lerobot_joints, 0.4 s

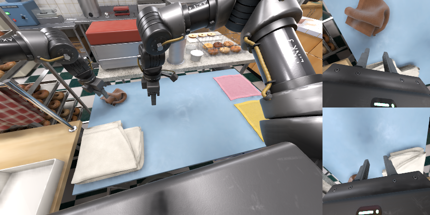R joints 118 11 -108 107 -68 22 105, 473 -70 1043, 0 3 -100, -99 14 1, 41. L joints 110 23 -117 87 -64 14 -59, 618 192 993, 14 -8 -99, -57 -82 -1, 39. Torso joints 732. Base. Head -14 52. Camera 123 -19 1421, 60 -15 -78, -25 -97 0
{"right_j1.pos": 117.7, "right_j2.pos": 11.1, "right_j3.pos": -108.0, "right_j4.pos": 107.4, "right_j5.pos": -68.1, "right_j6.pos": 22.2, "right_j7.pos": 104.9, "right_grip.pos": 37, "left_j1.pos": 110.0, "left_j2.pos": 22.5, "left_j3.pos": -116.7, "left_j4.pos": 86.7, "left_j5.pos": -64.3, "left_j6.pos": 14.3, "left_j7.pos": -59.4, "left_grip.pos": 36, "t1.pos": 732.0, "forward.pos": 0.0, "left.pos": 0.0, "turn_left.pos": 0.0, "pan.pos": -14.3, "tilt.pos": 51.7}

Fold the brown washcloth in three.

{"right_j1.pos": 117.7, "right_j2.pos": 11.1, "right_j3.pos": -108.1, "right_j4.pos": 107.4, "right_j5.pos": -68.1, "right_j6.pos": 22.1, "right_j7.pos": 104.9, "right_grip.pos": 37, "left_j1.pos": 107.5, "left_j2.pos": 22.5, "left_j3.pos": -116.9, "left_j4.pos": 82.8, "left_j5.pos": -63.2, "left_j6.pos": 10.5, "left_j7.pos": -46.8, "left_grip.pos": 36, "t1.pos": 732.7, "forward.pos": 0.0, "left.pos": 0.0, "turn_left.pos": 0.0, "pan.pos": -14.3, "tilt.pos": 51.7}
